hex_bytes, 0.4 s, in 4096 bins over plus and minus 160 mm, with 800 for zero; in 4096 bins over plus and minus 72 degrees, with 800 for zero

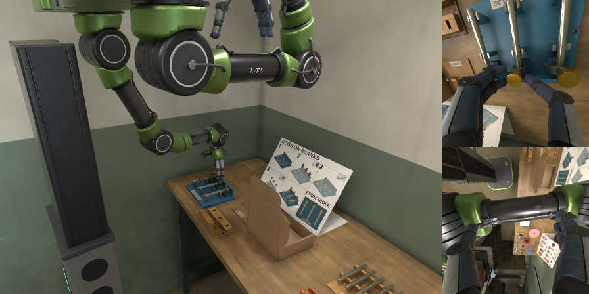R 49 11 684, 0 100 0, 80 0 60, 126, tips 0 -75 146, 12 74 147, -12 74 147. L -11 701 1289, 6 97 -24, -24 25 94, 28, tips 0 23 145, 12 -22 147, -12 -20 147. Base. Camera 1642, 0 39 92, 100 0 0

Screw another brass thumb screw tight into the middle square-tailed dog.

8008008008008008000008008008008008008008008008008257F97FF7F86B72D3C66800800800800800800800800800800800800
